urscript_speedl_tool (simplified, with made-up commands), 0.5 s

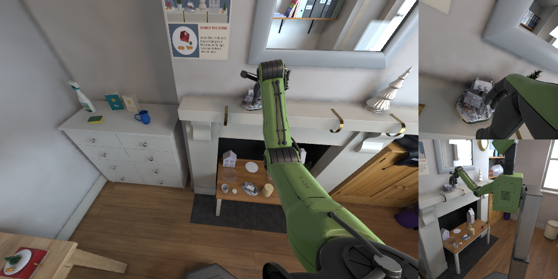R 216 353 627, -6 98 20, 44 -16 88, 46, tips 15 17 125, 24 77 126, 6 78 126, -10 40 66. Base. Head -14 45. Camera 1190, 0 70 71, 100 0 0

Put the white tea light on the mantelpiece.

speedl(in_tool([-0.077, -0.185, 0.092, 0.05, -0.01, 0.21]), a=5)
rq_move(103)
set_thumb([0.000, 0.000, 0.000])
set_index([0.000, 0.000, 0.000])
set_middle([0.000, 0.000, 0.000])
set_ring([0.000, 0.000, 0.000])
set_base([0.000, 0.000, 0.000])
set_head([0.00, 0.00])
